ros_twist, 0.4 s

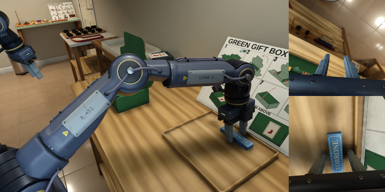R 561 -566 25, 0 -16 -99, 87 -49 8, 52. L 356 189 183, 26 0 -97, 1 100 0, 34. Base. Camera 11 -584 478, 70 49 -52, 54 -84 -6

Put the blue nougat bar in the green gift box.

right_twist: {linear: {x: 0.000, y: 0.001, z: -0.002}, angular: {x: 0.00, y: 0.00, z: 0.00}}
right_gripper: {position: 0.022}
left_twist: {linear: {x: 0.000, y: 0.000, z: 0.000}, angular: {x: 0.00, y: 0.00, z: 0.00}}
left_gripper: {position: 0.034}
cmd_vel: {linear: {x: 0.000, y: 0.000}, angular: {z: 0.000}}
